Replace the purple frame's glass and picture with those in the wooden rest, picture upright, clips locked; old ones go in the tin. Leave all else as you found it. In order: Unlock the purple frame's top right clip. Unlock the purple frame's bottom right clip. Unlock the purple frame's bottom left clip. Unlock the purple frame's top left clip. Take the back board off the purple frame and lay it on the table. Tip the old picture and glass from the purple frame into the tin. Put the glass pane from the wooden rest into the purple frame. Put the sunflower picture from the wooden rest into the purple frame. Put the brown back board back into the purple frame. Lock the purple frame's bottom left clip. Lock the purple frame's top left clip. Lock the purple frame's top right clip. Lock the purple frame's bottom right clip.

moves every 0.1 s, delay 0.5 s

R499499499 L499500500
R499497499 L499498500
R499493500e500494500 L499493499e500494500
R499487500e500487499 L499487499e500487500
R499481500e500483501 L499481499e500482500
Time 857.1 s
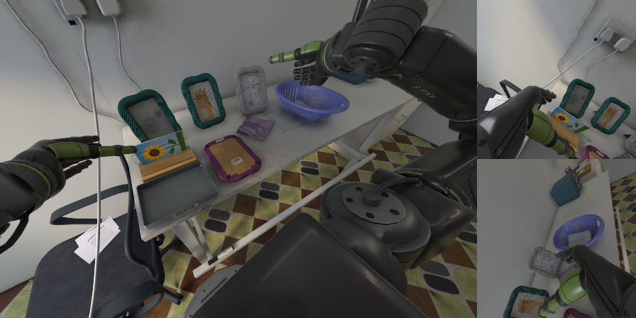C547 R532537362431534563572532562096t515488623i521606624m504606625r487607622l472604602e612545299 L435558311539547579592487463096t515512623i521394624m504394625r487393622l472396602e379554223

R499477499e499481502 L499477499e500479501
R499475499e499480503 L499475500e500477501
R499476499e499479502 L499477500e500478501
R499475500e500478501 L499477500e500477500
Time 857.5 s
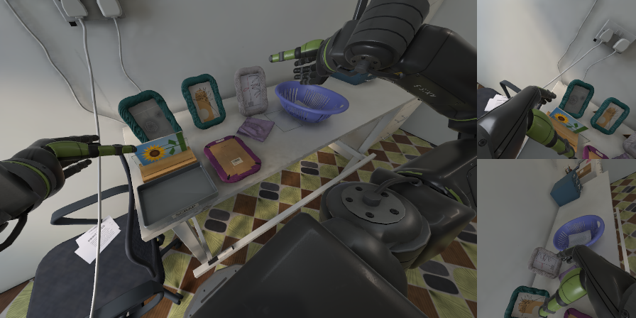C547 R532536362430534563572532562096t515488623i521606624m504606625r487607622l472604602e612544299 L435557310539547579592487463096t515512623i521394624m504394625r487393622l472396602e379553223

R499478500e500477499 L499478499e500478500
R499477499e500477499 L499476499e500477500
R499477499e500478500 L500477499e500478501
R499477499e500478499 L500478499e500478501
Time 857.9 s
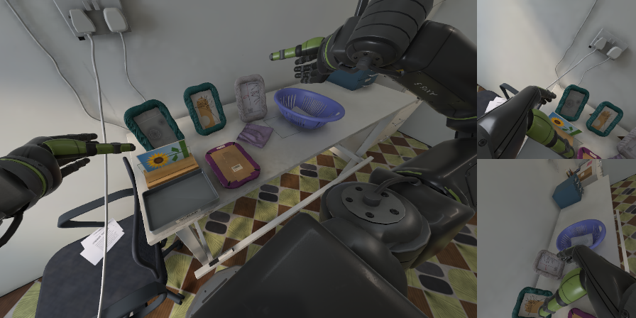C547 R532535362430534563572532562096t515488623i521606624m504606625r487607622l472604602e611545300 L435556311539547579592487463096t515512623i521394624m504394625r487393622l472396602e379553223

R499479499e500479499 L499481499e500481500
R499479499e500479499 L499480499e500480500
R499479499e500480500 L499479500e500480500
R499479499e500479499 L499479500e500479500
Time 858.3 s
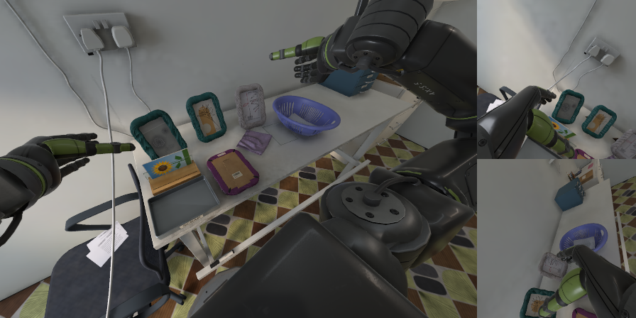C547 R532535362431535563572532562096t515488623i521606624m504606625r487607622l472604602e611545300 L435556310539547579592487463096t515512623i521394624m504394625r487393622l472396602e379553223

R499480499e500481499 L500481499e500481501
R499482499e500483500 L499482499e500483500
R499481499e500483500 L499481499e499482501
R499484499e502481497 L499484499e500484500
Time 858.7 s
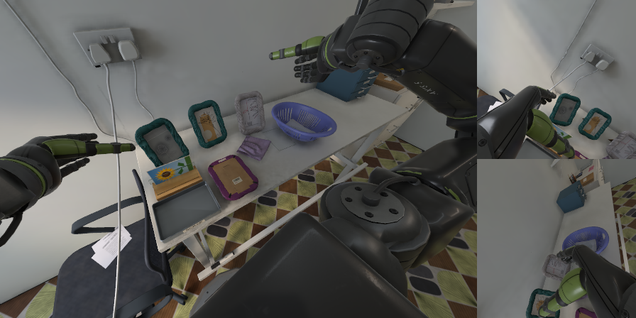C547 R532535362431535563572532562096t515488623i521606624m504606625r487607622l472604602e611545300 L435556310539547579592487463096t515512623i521394624m504394625r487393622l472396602e379553223

R499489499e503482494 L500490499e500488499
hold
L499499498
hold
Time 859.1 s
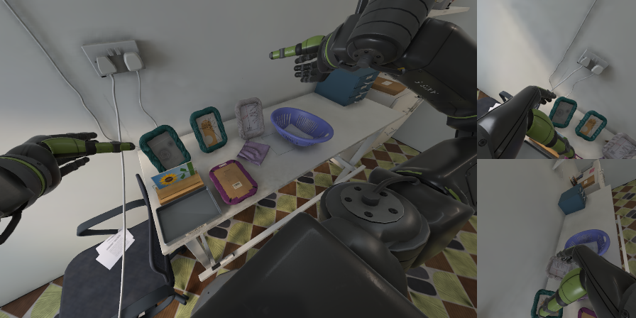C547 R532535362431534563572532562096t515488623i521606624m504606625r487607622l472604602e611545300 L435556311539547579592487463096t515512623i521394624m504394625r487393622l472396602e379552223

R500497499
hold
B499499499
B494494497
